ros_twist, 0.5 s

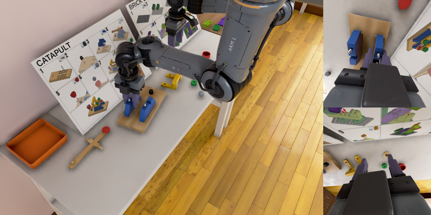R 401 -203 107, 0 0 -100, 0 -100 0, 60. L 396 153 60, 1 0 -100, 99 11 1, 26. Base. Camera -43 705 782, 33 -59 -73, -87 -50 1

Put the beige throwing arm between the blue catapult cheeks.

right_twist: {linear: {x: 0.000, y: 0.000, z: 0.000}, angular: {x: 0.00, y: 0.00, z: 0.00}}
right_gripper: {position: 0.060}
left_twist: {linear: {x: 0.000, y: 0.005, z: 0.032}, angular: {x: 0.00, y: 0.00, z: 0.00}}
left_gripper: {position: 0.034}
cmd_vel: {linear: {x: 0.000, y: 0.000}, angular: {z: 0.000}}
